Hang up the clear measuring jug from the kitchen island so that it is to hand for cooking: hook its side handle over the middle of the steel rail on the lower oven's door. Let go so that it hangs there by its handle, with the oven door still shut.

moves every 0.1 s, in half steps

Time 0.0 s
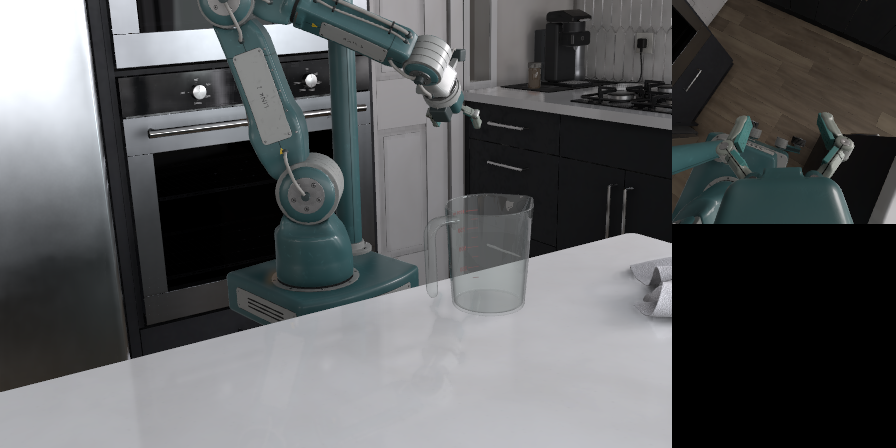C516 R555565640535569564587500451070

R498498499
R504494489495498502500
R513490473487496502500
R521488452479494505500
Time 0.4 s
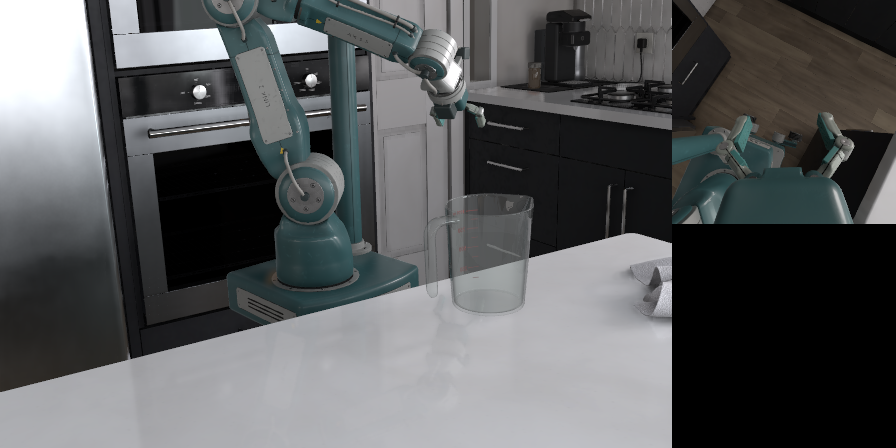C516 R556564636533573560588498453070

R529490434472492510500
R532492424468492512500
R532494417466494511500
R529496413466494511500
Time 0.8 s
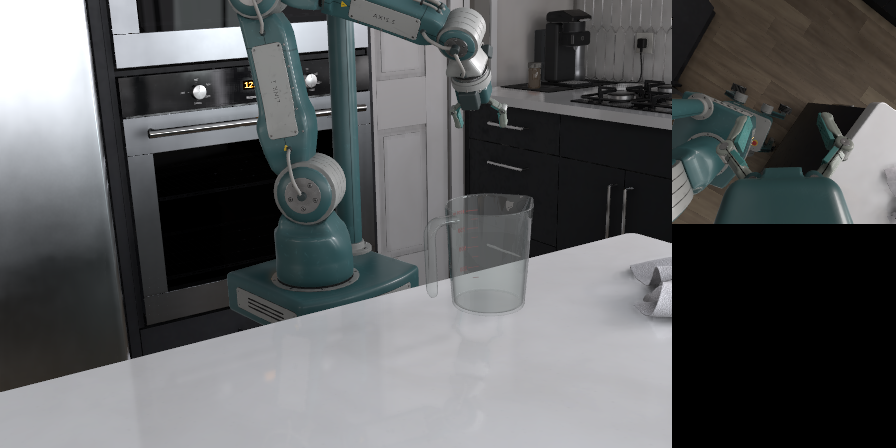C516 R563562619524587542591495459070

R528496408466496513500
R525498404466496516500
R522498402466498516500
R519498399466498516500
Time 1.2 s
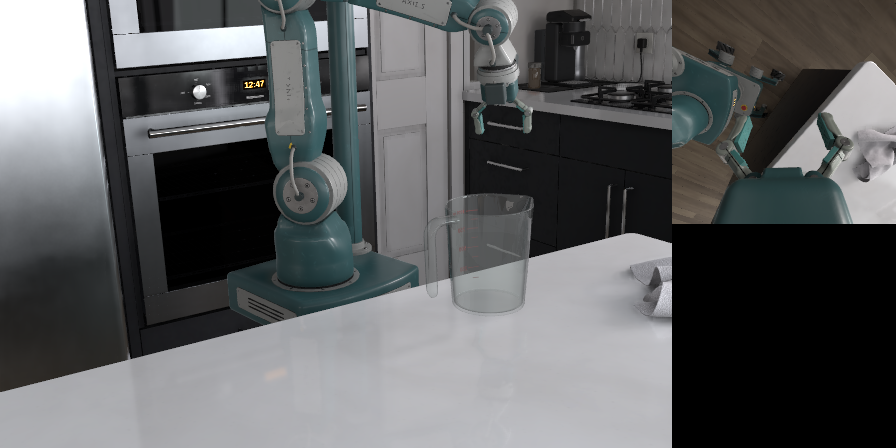C516 R569562598512597520592496462070

R518498396466498516500
R515500394466500516500
R510502394468502517500
R507500392468502517500
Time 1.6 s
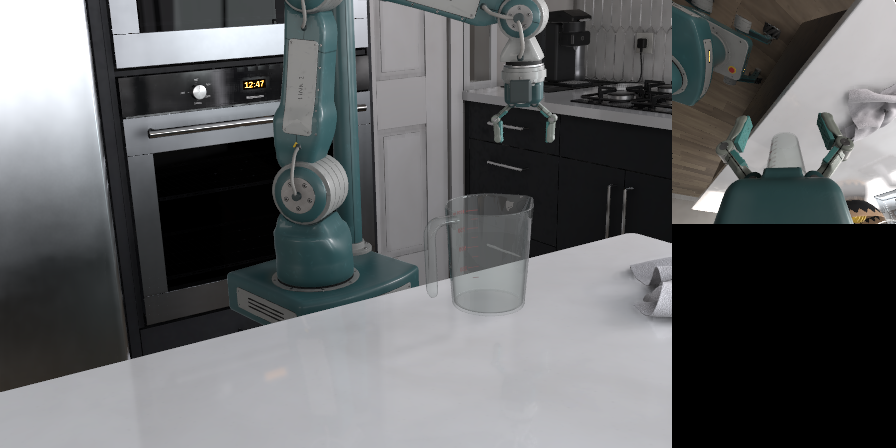C516 R572562575500600497593499462070

R505498391467502518500
R502496392467504518500
R498496392467504518500
R495492392467504518500
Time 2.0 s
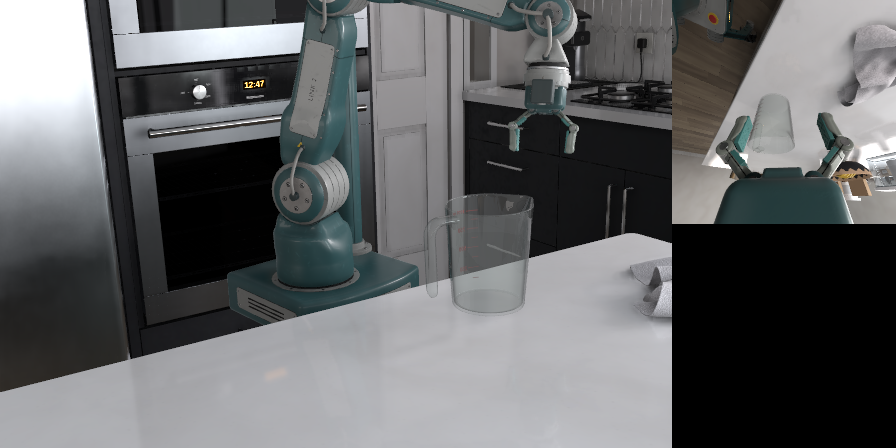C516 R573562552486596474592503460070

R492486393468506517500
R488492398472506514500
R480506407477504513500
R478516424486502508500
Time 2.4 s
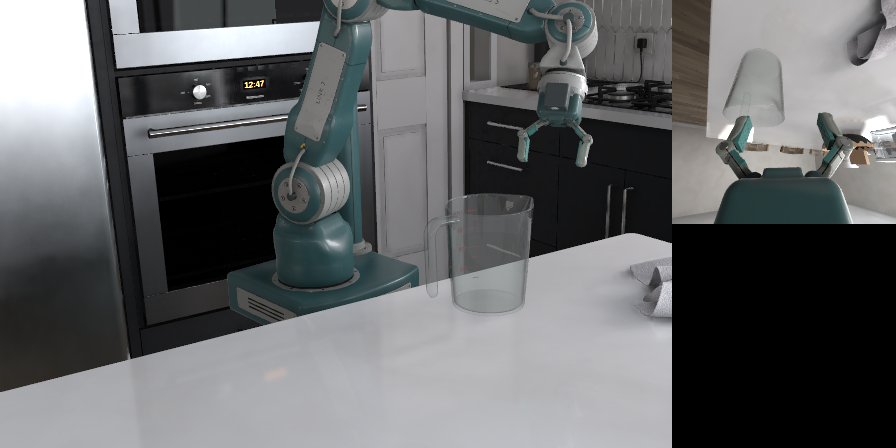C516 R570562531475588459589505456070

R479520447
R484514471497500501500
hold
R496498500
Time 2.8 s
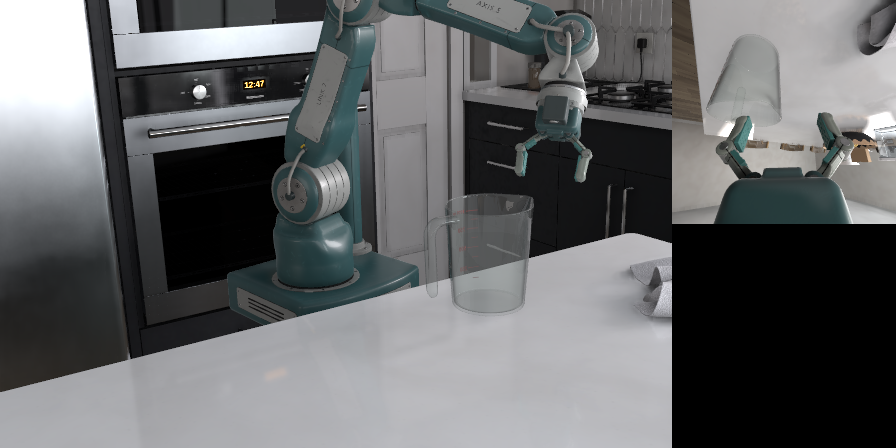C516 R568565525474587458589505455070

hold
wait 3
R495494502
hold
hold
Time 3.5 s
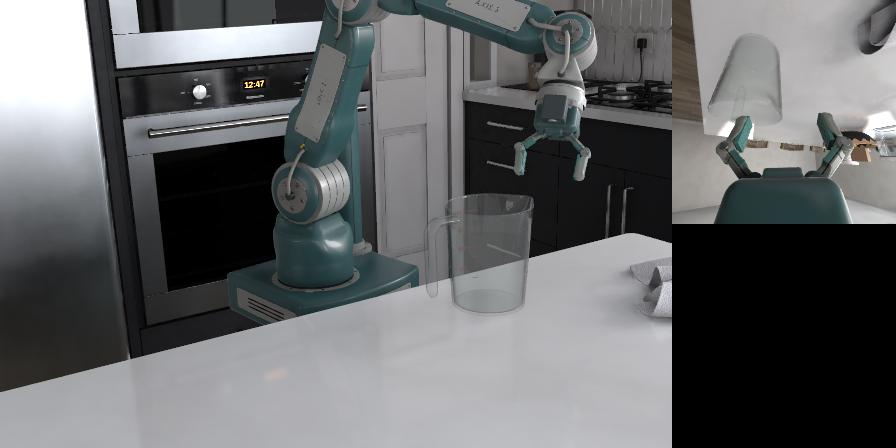C516 R568564525474587457589505455070

R496496500
hold
R495496497500500500496
R485498485500502500500
R472500469498504499493
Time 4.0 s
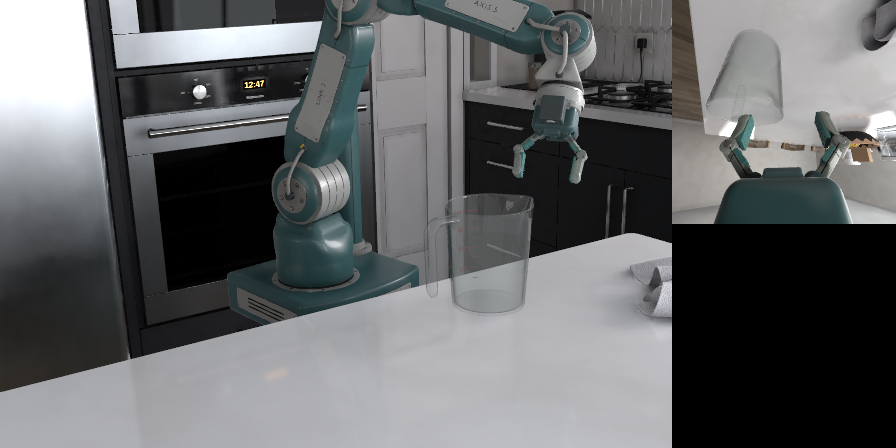C516 R566564523473587458589505454064

R461514454498506499500
R459528450500506500495
R467540459
R480542473500502500495
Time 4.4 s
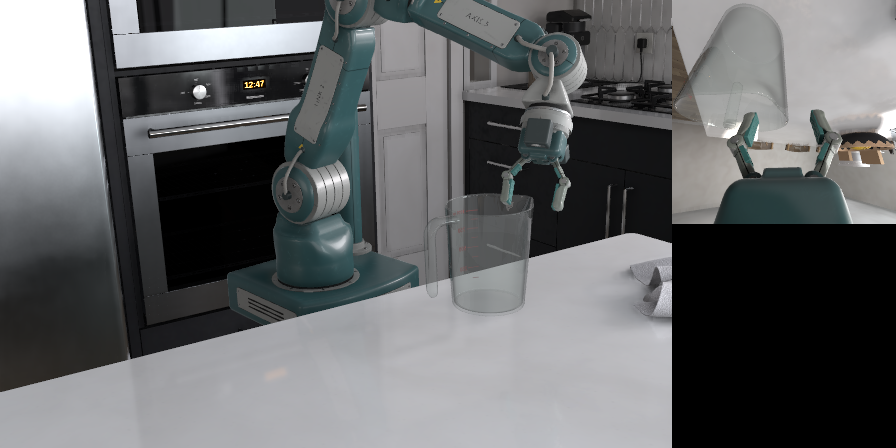C516 R559572514472587459587505452055

R488536484
R490526490
R492514493
hold
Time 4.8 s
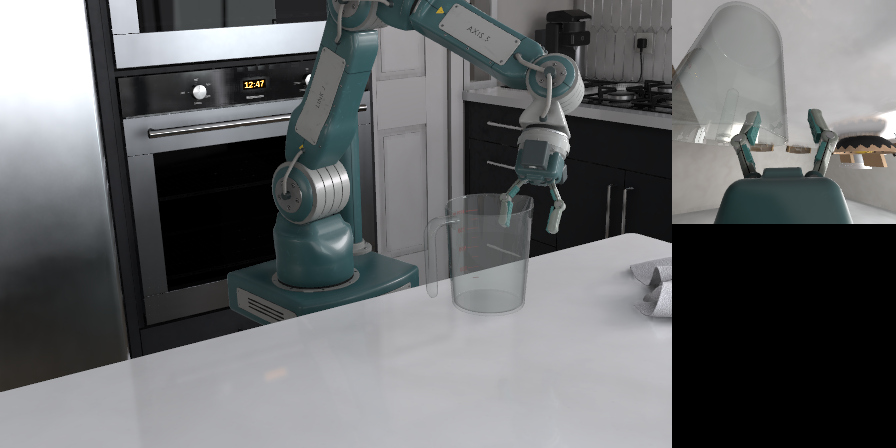C516 R557577511472587459587505451052

hold
R497496501500500500460
R497496501500500500460
R497498501500500500460
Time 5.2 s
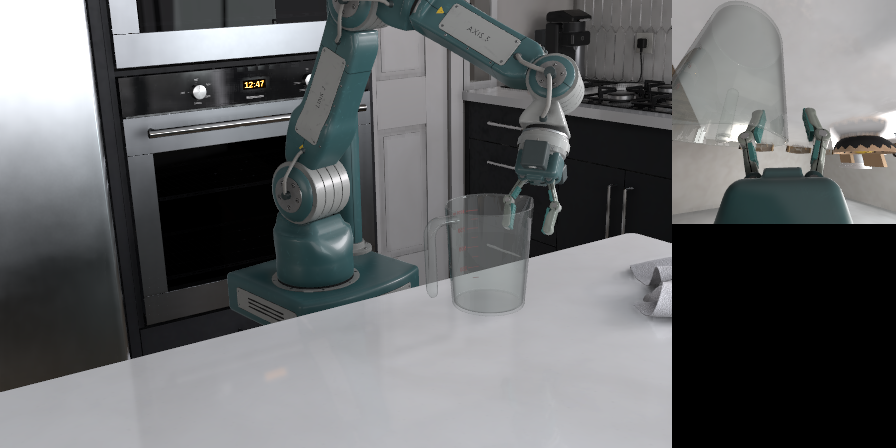C516 R557577511472587459587505451034

R497498501498500499460
R497498501498500499474
hold
hold
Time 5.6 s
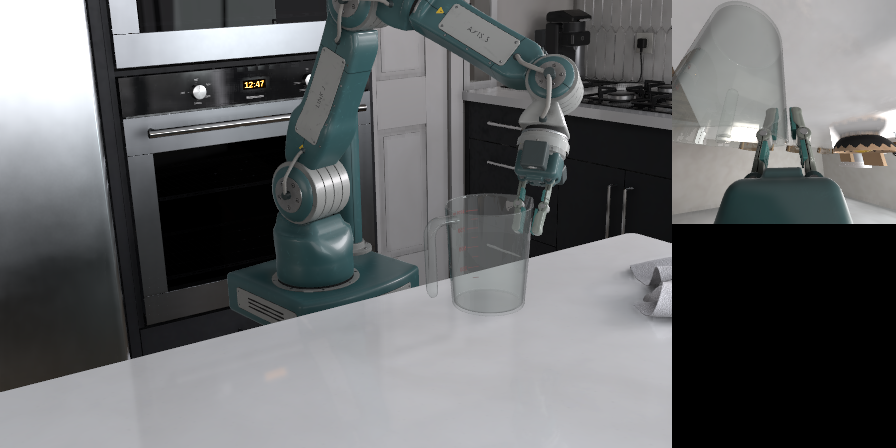C516 R557577511472586458587505451012

hold
R497496501
hold
hold
hold
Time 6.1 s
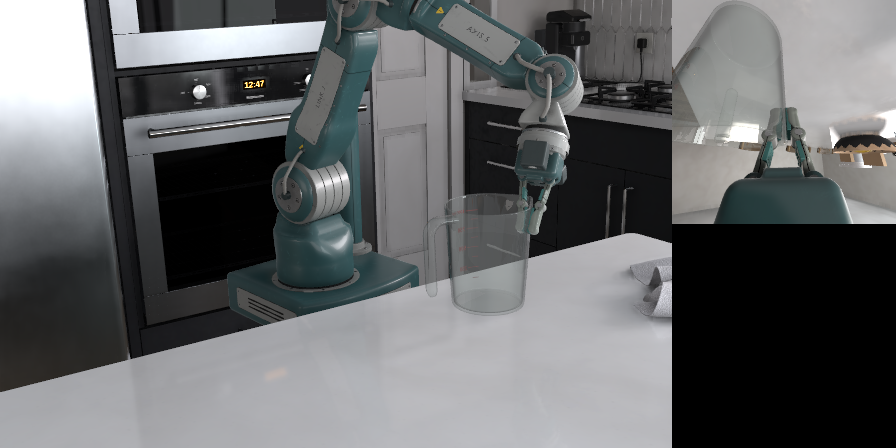C516 R557577512472586458587505451003

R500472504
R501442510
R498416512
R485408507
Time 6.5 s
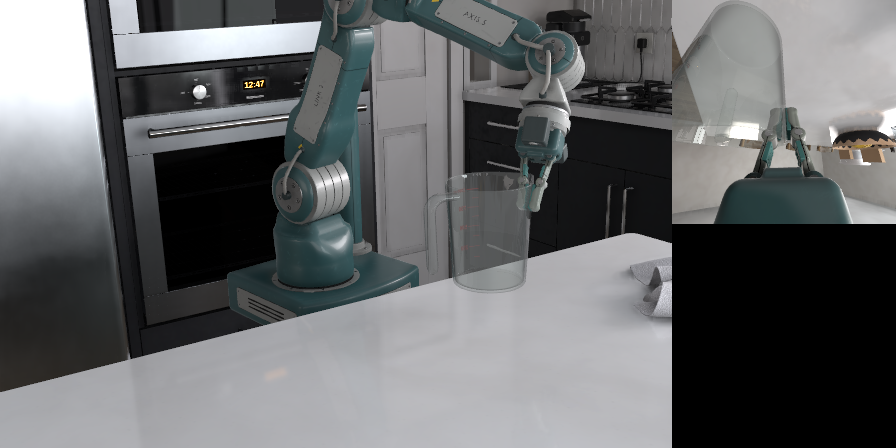C516 R558567513472586458587504451003

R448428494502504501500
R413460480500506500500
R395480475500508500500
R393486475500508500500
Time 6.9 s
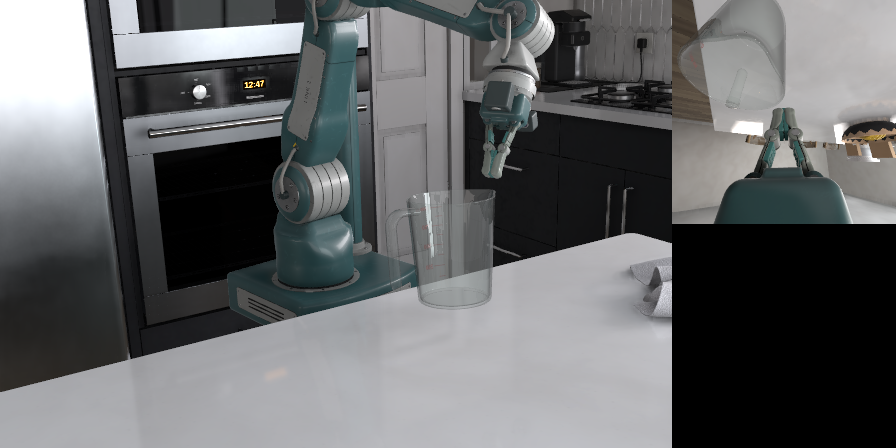C516 R542557510471587460585505448000

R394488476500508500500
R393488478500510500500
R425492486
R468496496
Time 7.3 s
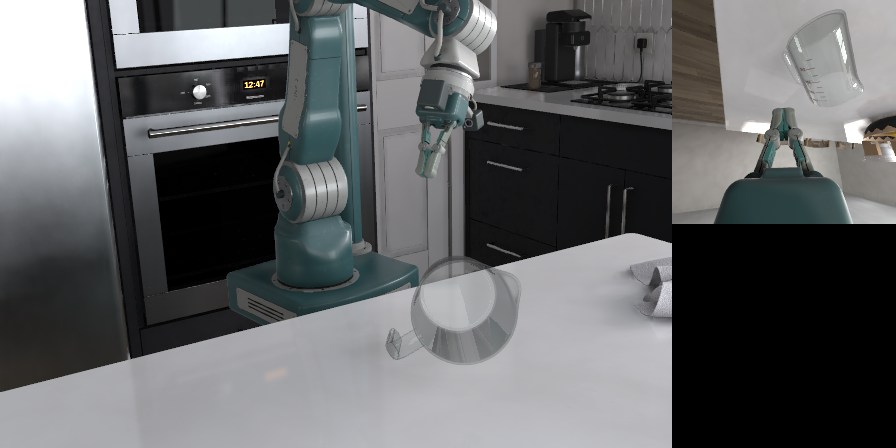C516 R522555506469587462582504443000

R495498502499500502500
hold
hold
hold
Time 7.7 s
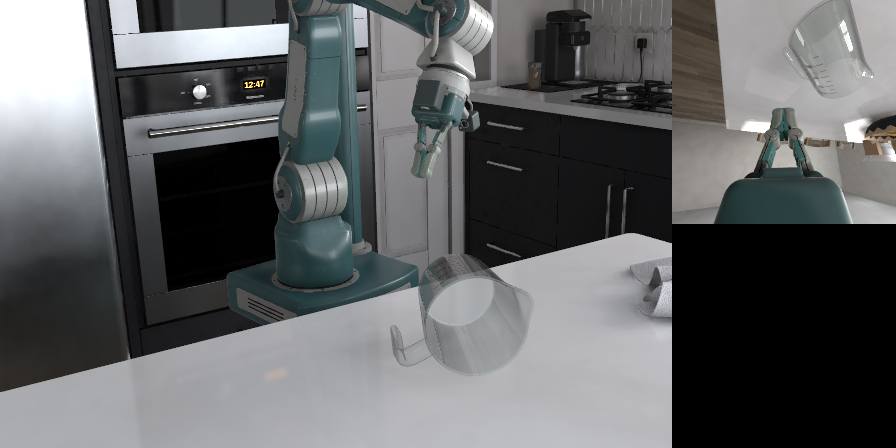C516 R521555506468587461582505443000

hold
R496504500505494496510
R493512496509488491508
R489518492513484489500
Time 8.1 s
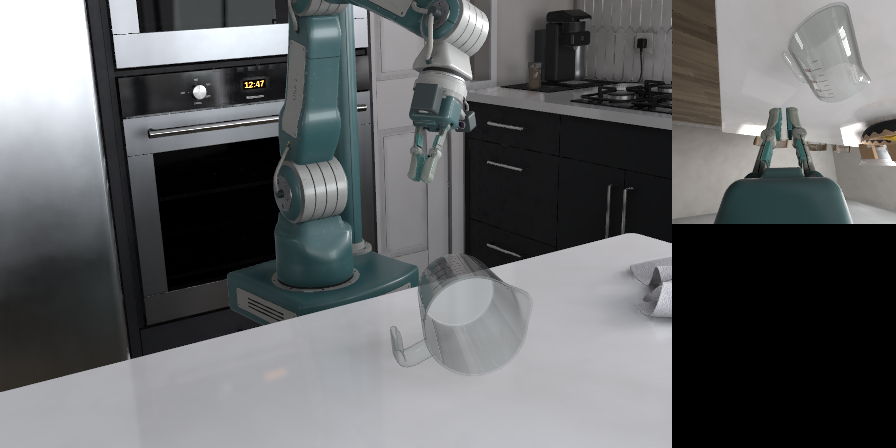C516 R521557506472589463585504447010

R485524490517478486500
R483526486516476484500
R481524485512474482500
R480520482507474479500
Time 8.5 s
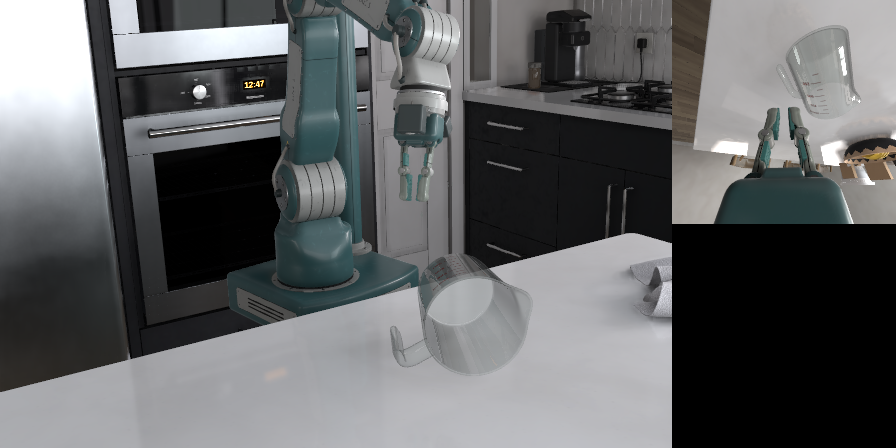C516 R518563503489595471593499463006

R479516480504474477508
R476512473498476478500
R470510468494476478509
R463506464488478480500
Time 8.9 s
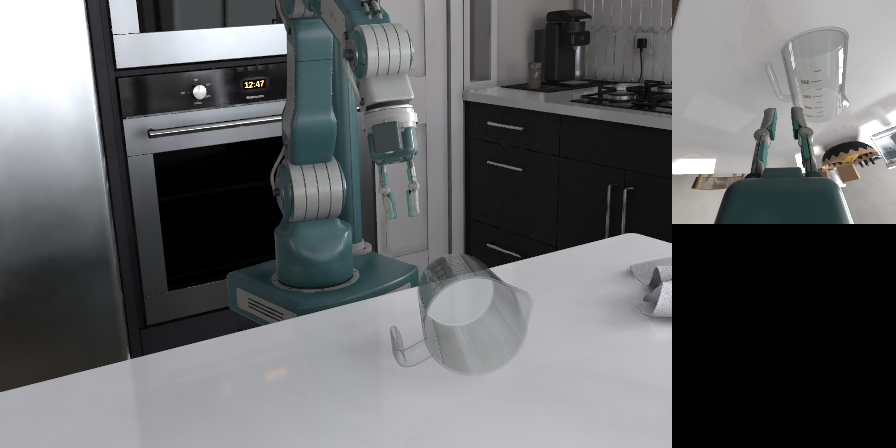C516 R513567497510595471597484481018

R458506464483480481503
R463526468483484486500
R470552476485490490503
R482572488
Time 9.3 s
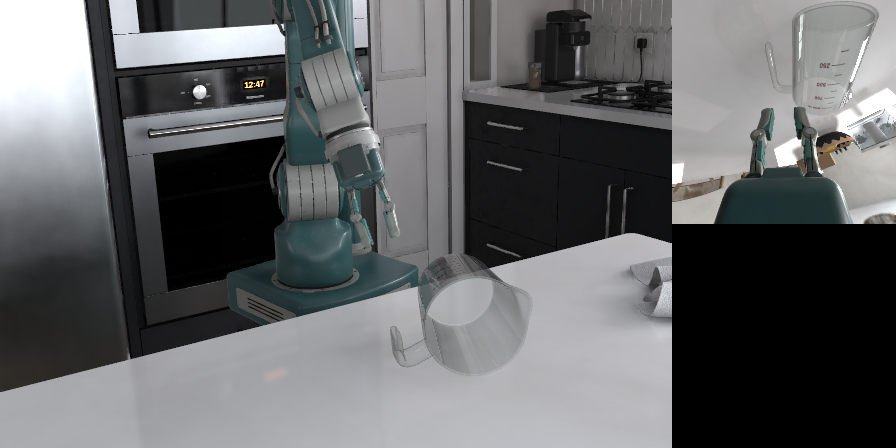C516 R506573490525589463596471495024

R492578498496498498503
R498564504
R498544504499500502500
R499520502
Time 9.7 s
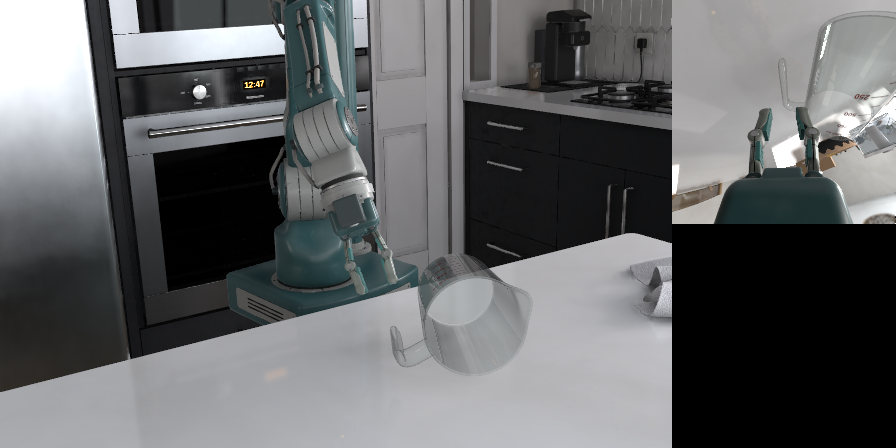C516 R505588489526588461595470497027

R501506503
hold
hold
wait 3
R501496503
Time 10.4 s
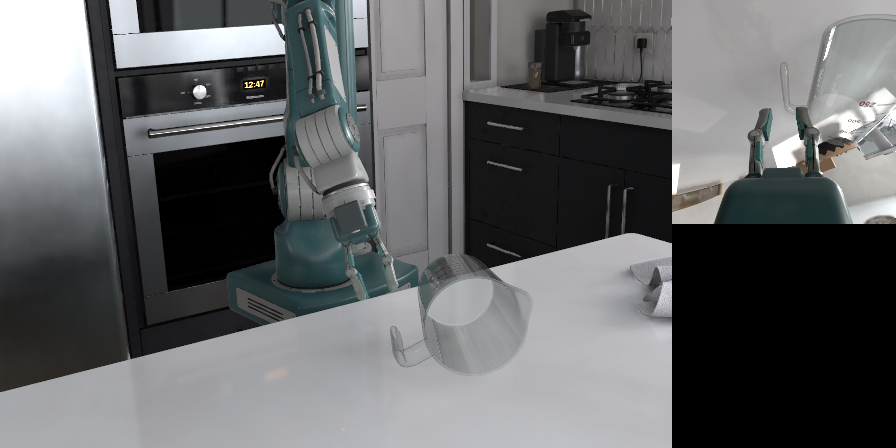C516 R505589489526589461596471497027

hold
hold
hold
R508514498500498500500
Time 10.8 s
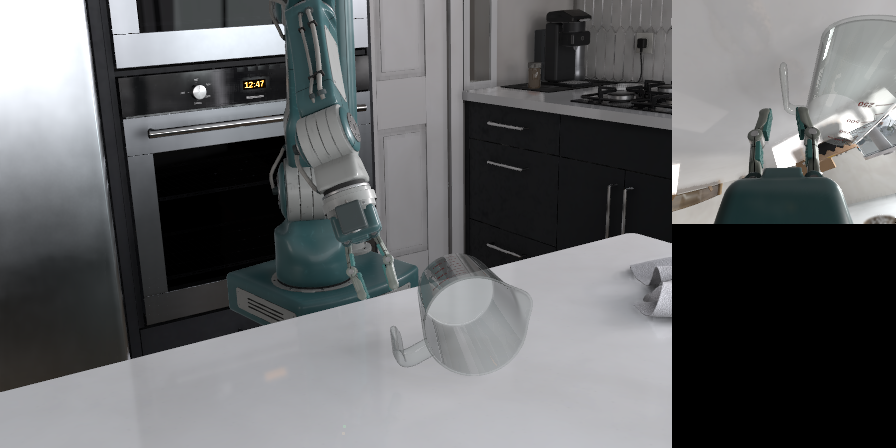C516 R505589490526589461596471497027

R516534495500496500500
R520542493500496500500
R517540489
R511532488
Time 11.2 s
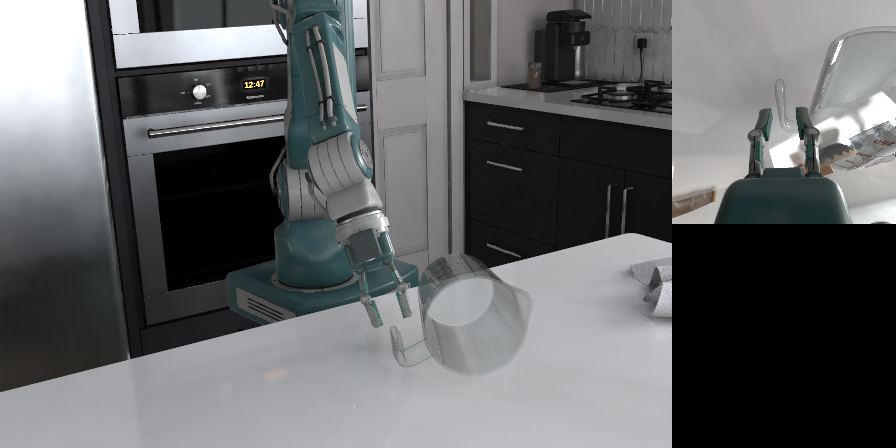C516 R510598487527589462596471499027

R508524490
R507520492
R507518492
R502510496
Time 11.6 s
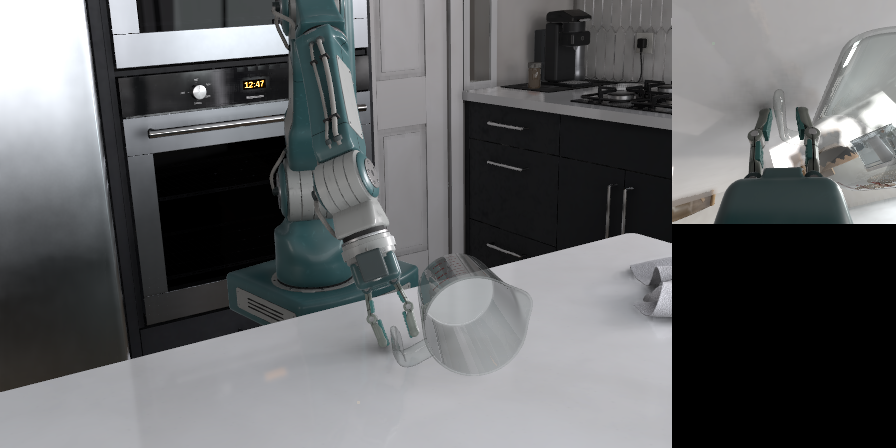C516 R511603485527589462596471499027

hold
R499498502
R499498502500500500473
hold
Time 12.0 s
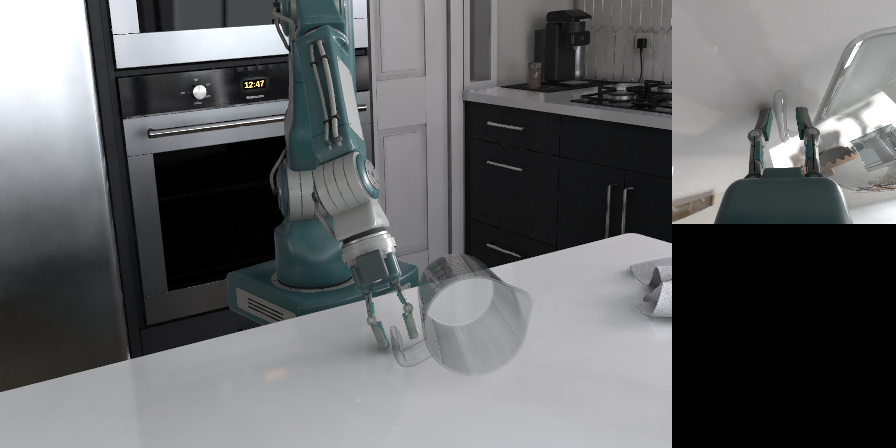C516 R511603485527589462596471499024

hold
hold
hold
hold
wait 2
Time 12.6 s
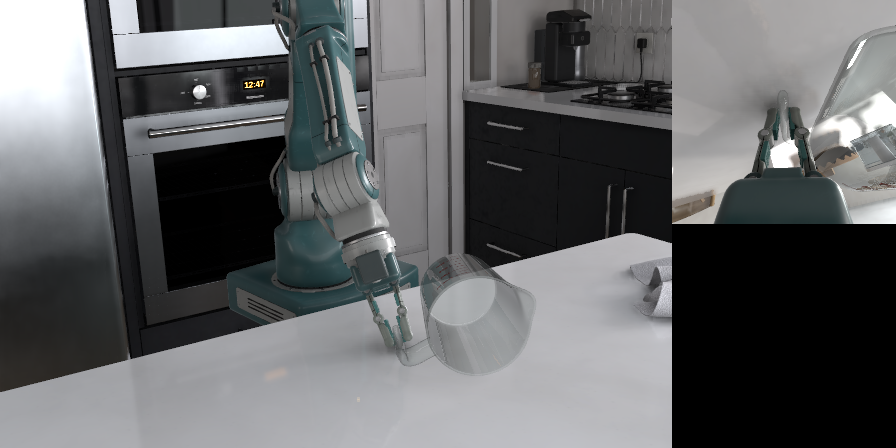C516 R511603485527589462596471499010

R492496493500488500500
R485494482500478500500
R478494474500472500500
R477496471500468500500
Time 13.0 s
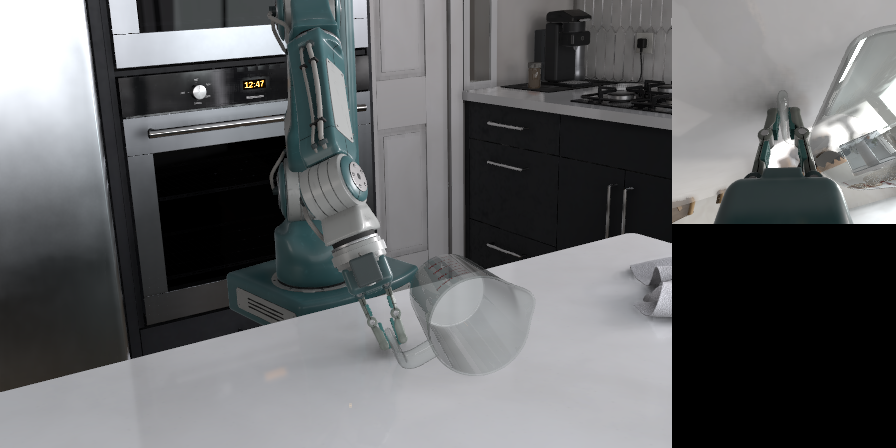C516 R508603481532589467595470512010

R477496471500466500500
R479496472499466502500
R480498471497466501500
R483498473498466499500
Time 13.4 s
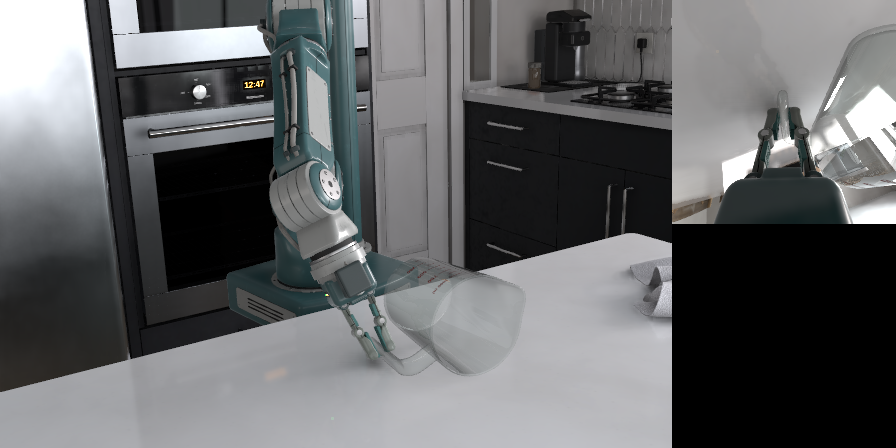C516 R504603475540589476588470537009

R485498473499466502500
R487498474497466501500
R487498474497466501500
R488498475497466501500
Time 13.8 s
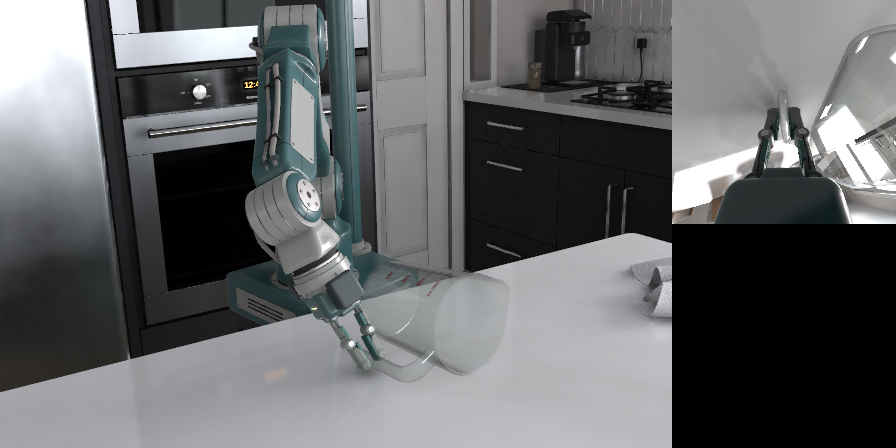C516 R501603469545589488576470558009

R490498476497466501500
R492498477497466501500
R494498478497464501500
R495498479497464501500
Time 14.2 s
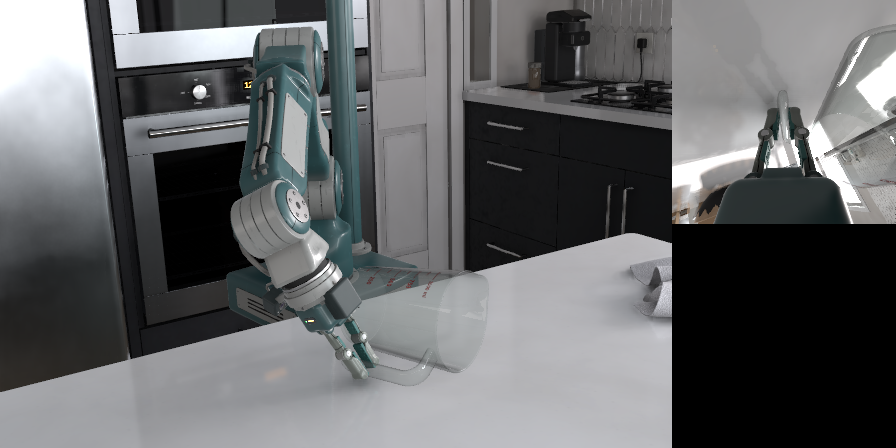C516 R499603464546589500558470576009

R496500482497466501500
R498500483497466501500
R499500486497466501500
R500500487498466499500
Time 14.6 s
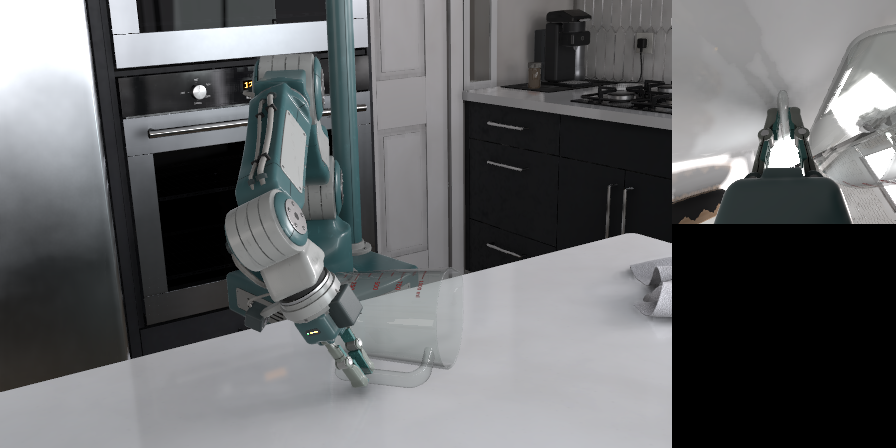C516 R498603460545589512536470588009

R500500488496466498500
R501498489496466500500
R500498491496472500500
R501500494497478501500
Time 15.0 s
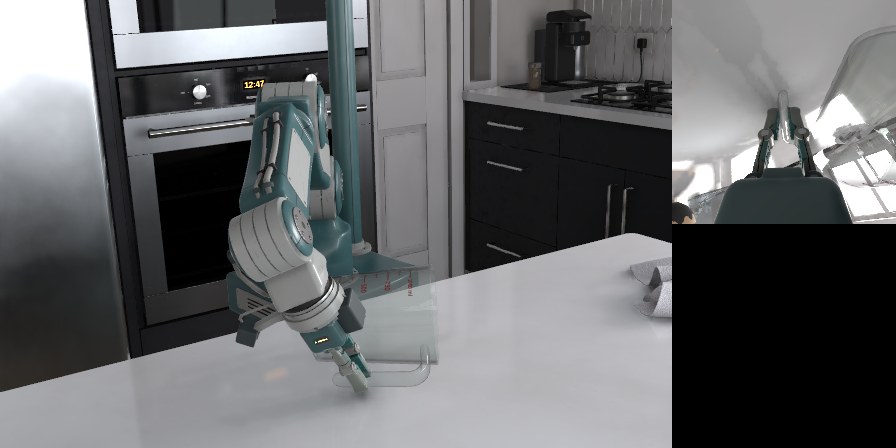C516 R498603457541588522514470594009

hold
R502500501498496499500
hold
hold
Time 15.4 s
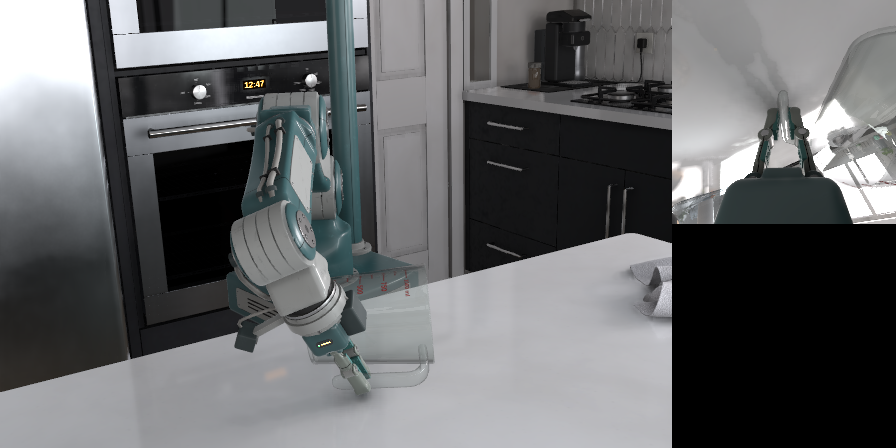C516 R498603456540588525509469595010

R502498501496500500516
hold
hold
R501496503
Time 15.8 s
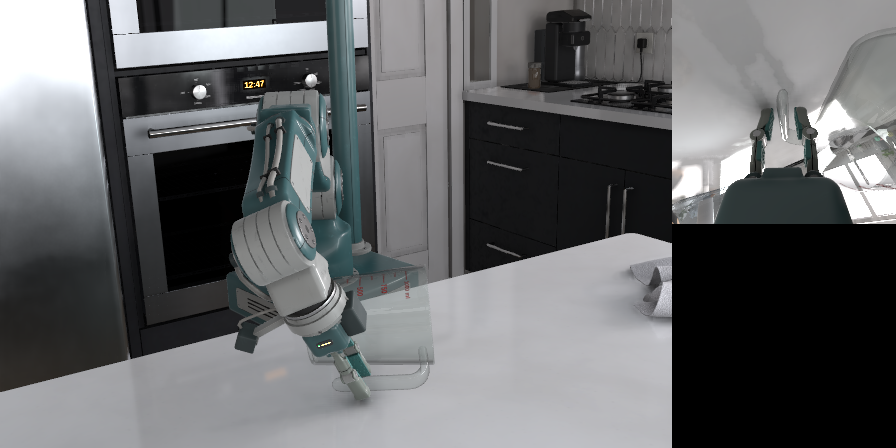C516 R498603456540589524509471595026

R499492502500500500500
R490472497
R481450492498502499500
R481432489488508500500
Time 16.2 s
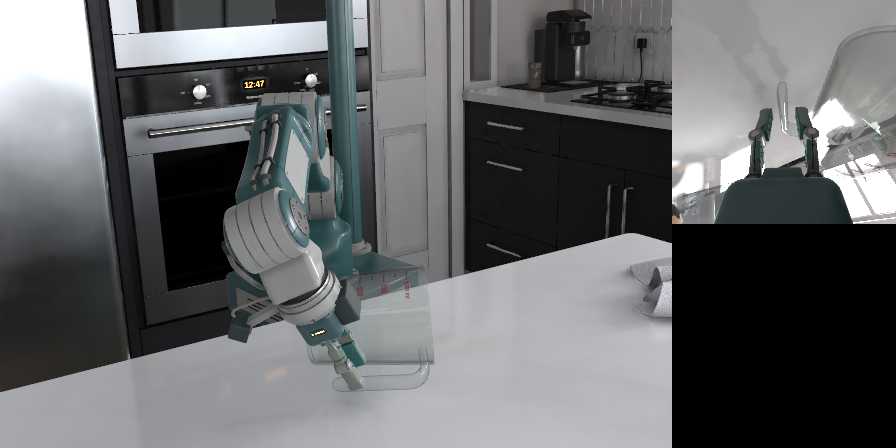C516 R496598455540589523509471595026

R484428491478516502500
R491432495472520501500
R496438498472522501500
R500442500471522503500
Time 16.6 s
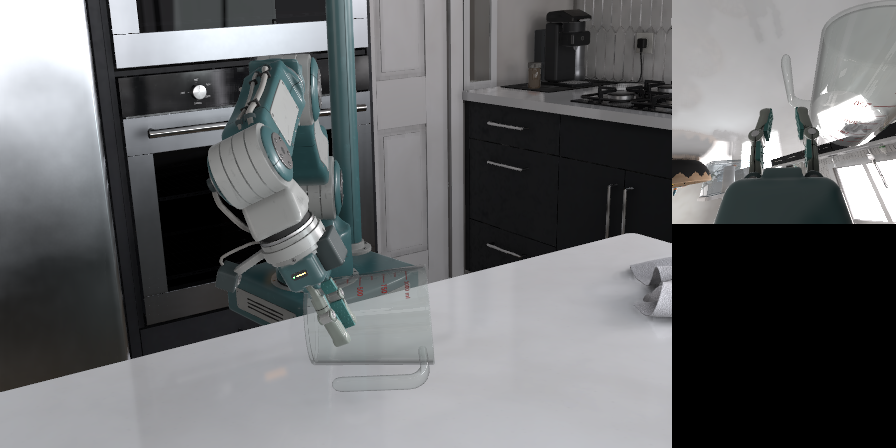C516 R493584453541591501523489597026

R501444503472522505500
R507452515486520513500
R518462530505518521500
R524472540518514526500
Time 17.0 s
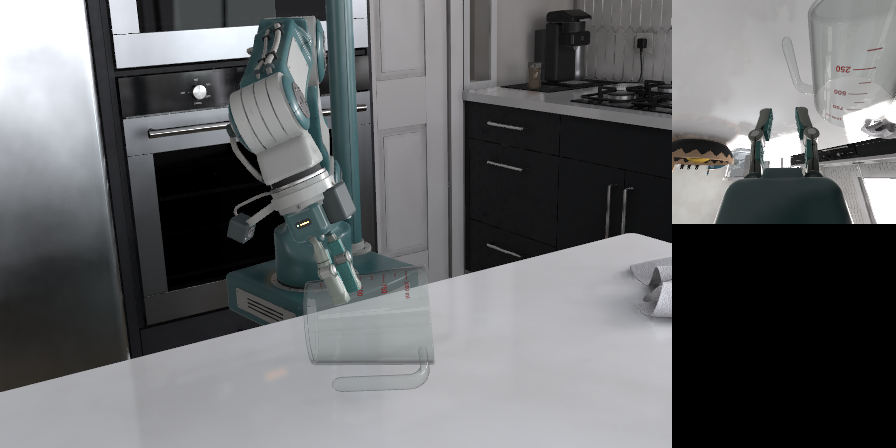C516 R495575456531594487537501593026

R523478542522510526500
R523480542524510527500
R521480541521512528500
R517486539518512530500
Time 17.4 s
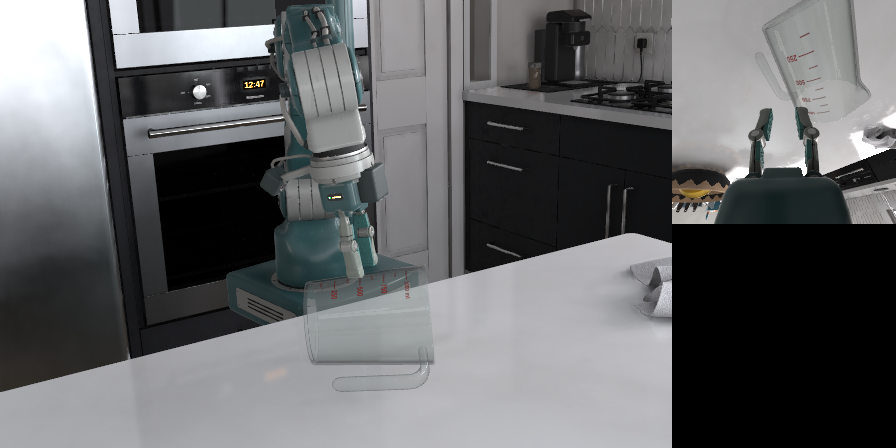C516 R500571464511599500546495589026

R514494537514512533500
R513498534511514534500
R511498534509514534500
R508496532506512535500
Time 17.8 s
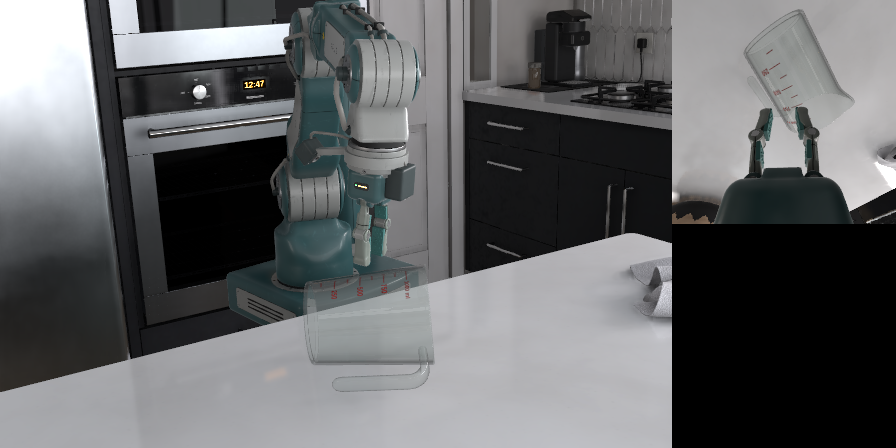C516 R502570471487599509556500583026

R507494529502512533503
R506492526498512533500
R505492523495510534500
R506490522492510535500
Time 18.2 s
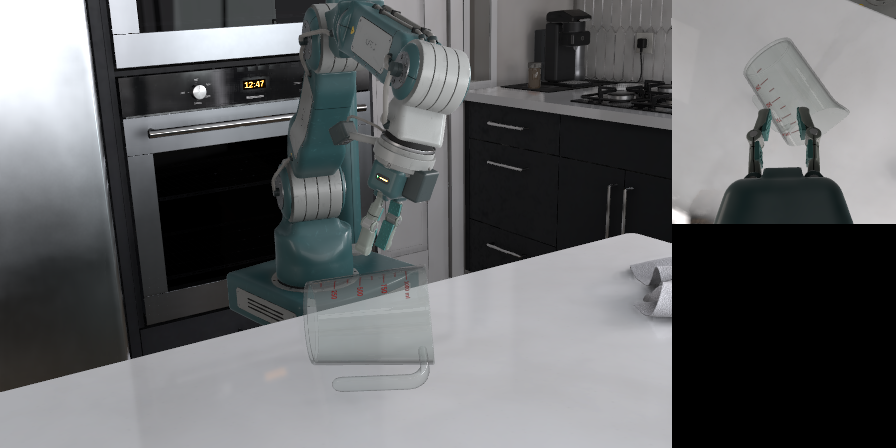C516 R504569477463592510561516578029

R508490518490510535500
R509488516488508534500
R508490514484508533504
R509488512481506531500
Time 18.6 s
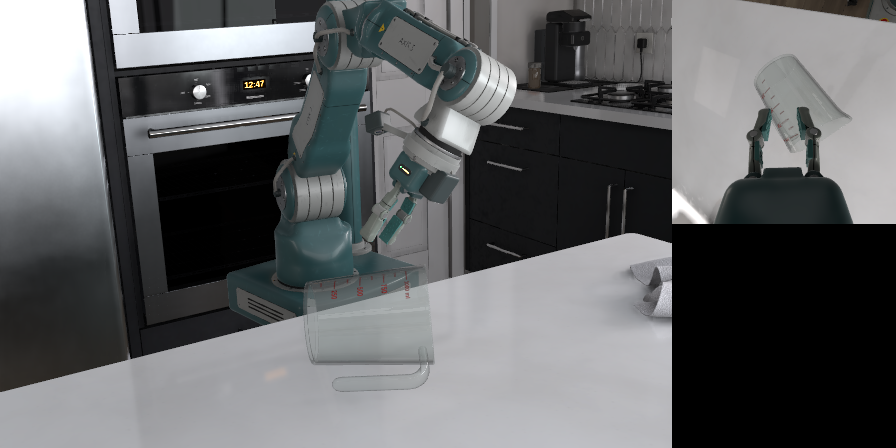C516 R506567480441581505559539571030

R511490513481504531504
R515488510479504530500
R514490508476504528500
R516490509475502525500
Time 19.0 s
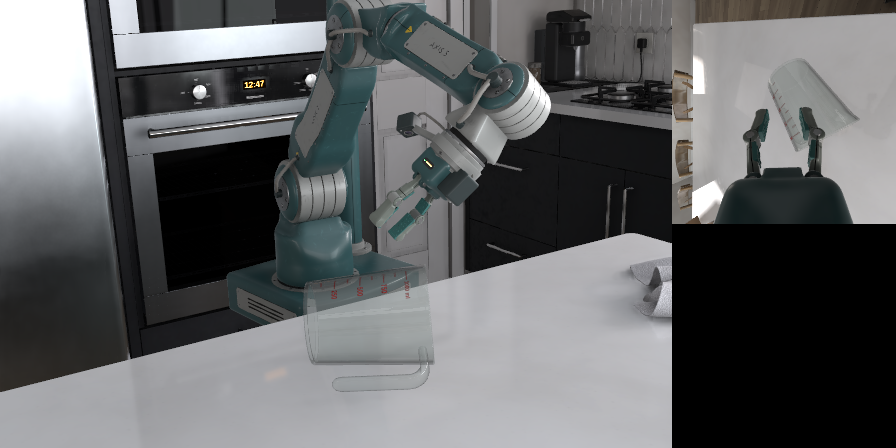C516 R509565481425566495550562561034

R519490508473500524500
R519490506473498524500
R520492504471498523504
R525494505471496520500
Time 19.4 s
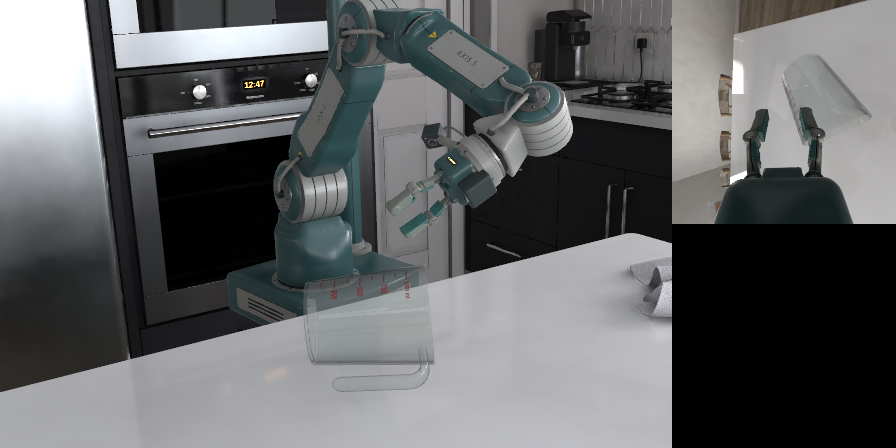C516 R514564482415549482536581546037

R527494505470496518500
R527494505468494517500
R528496506468492517503
R531496506467492514500
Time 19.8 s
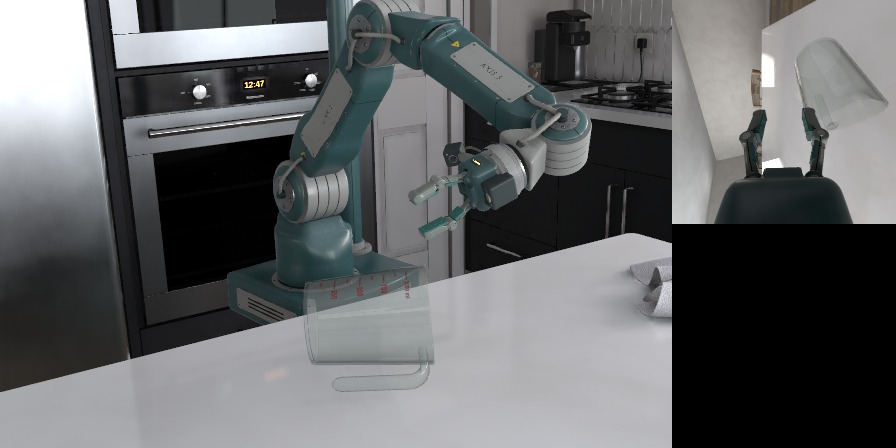C516 R520563483410531468523594527041

R533496507466490511500
R533498507468488512500
R530506507469490510503
R517536502477492508500
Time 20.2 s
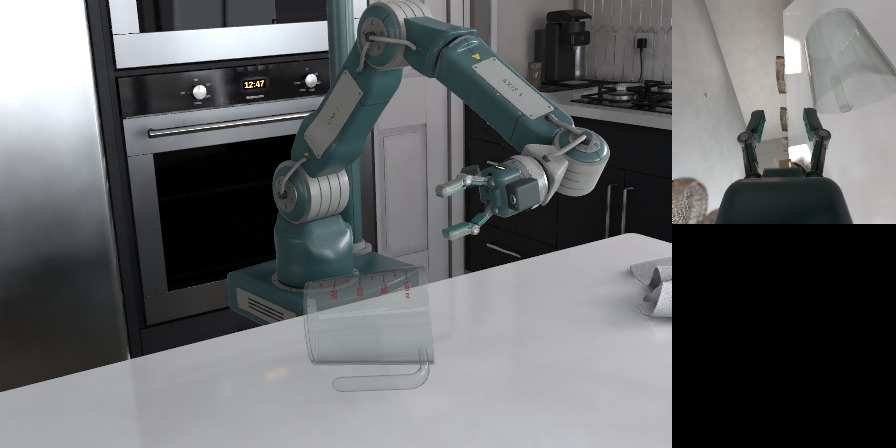C516 R528564484412514455513599504044

R501564498486496504500
R492568498
R489550499
R494524499
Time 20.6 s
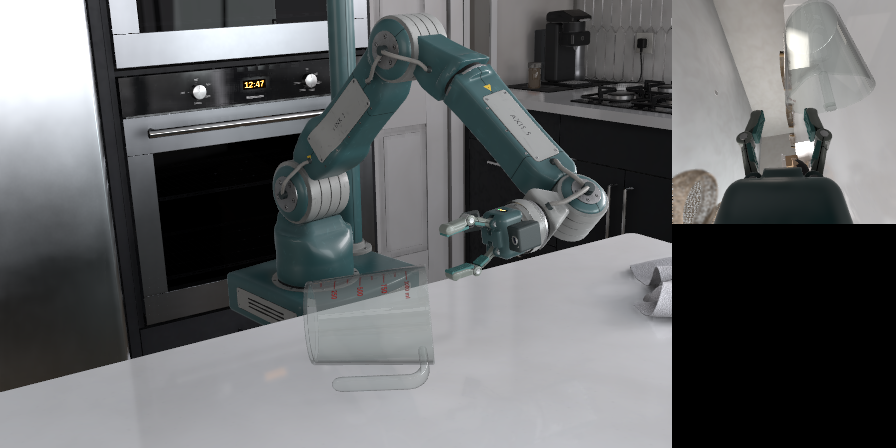C516 R528577484412509453511599498044

hold
R497498501
hold
hold
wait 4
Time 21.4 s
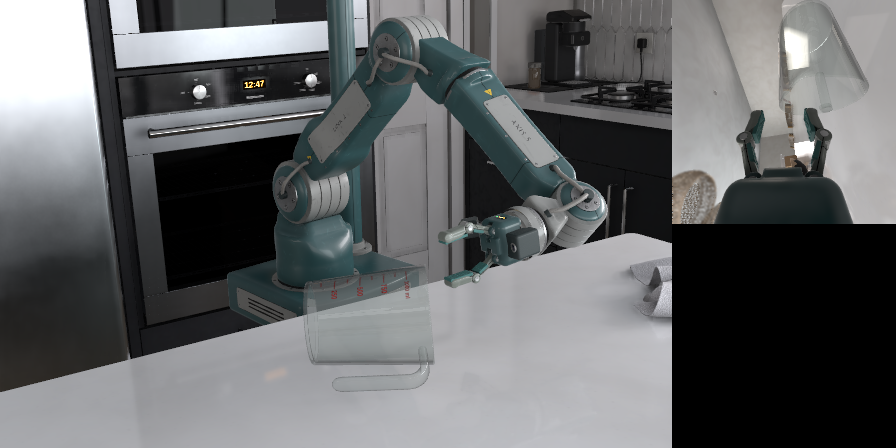C516 R528578484412509453511599499044

R480494491500494500500
R461492483500490500500
R452494479500492500500
R458498477
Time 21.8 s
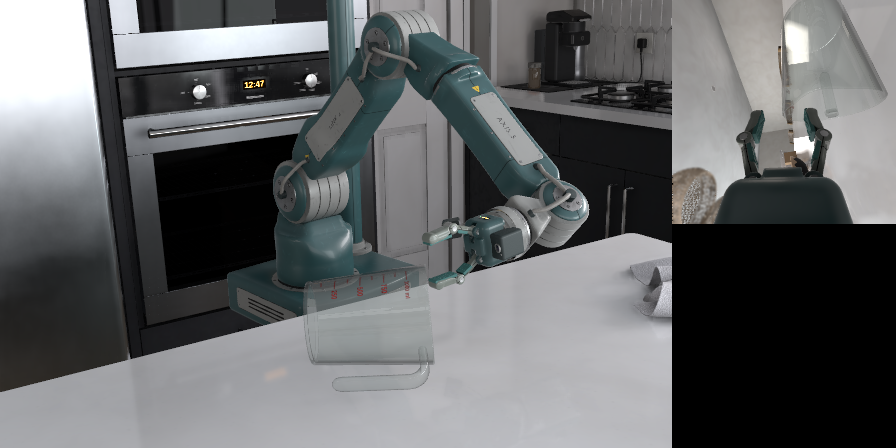C516 R523577481414509449511599499044

R463498480
R472500485
R474500488
R478500490
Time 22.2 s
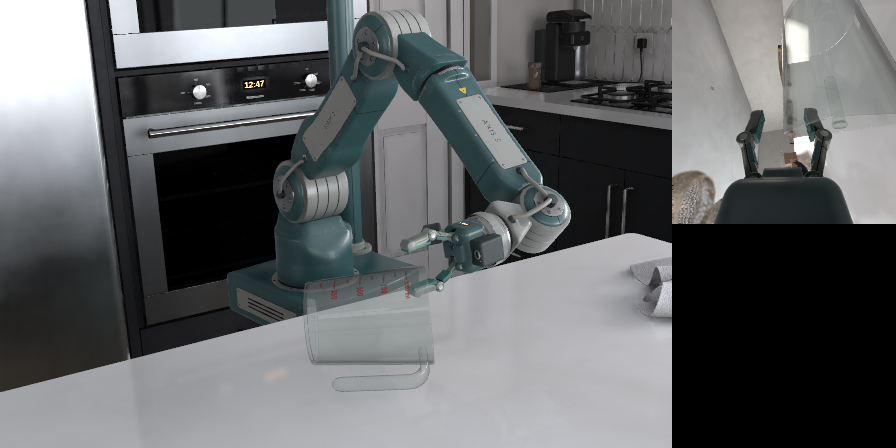C516 R515578477415509448511599500044

R485498494
hold
hold
R499498502500498500460
